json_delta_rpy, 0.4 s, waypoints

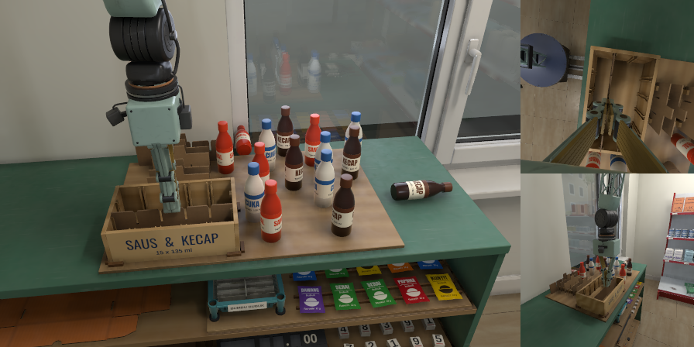R 650 -136 115, 0 0 -100, 100 0 0, 2. Base. Camera -77 -256 647, 83 -8 -55, -10 -99 -2

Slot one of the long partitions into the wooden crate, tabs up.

{"arm": {"position": {"x": -0.3, "y": 0.3, "z": -15.1}, "rotation": {"roll": -0.2, "pitch": -0.3, "yaw": 0.0}, "grip": 0.00}, "base": {"forward": 0.3, "left": 0.0, "turn_left": 0.0}}
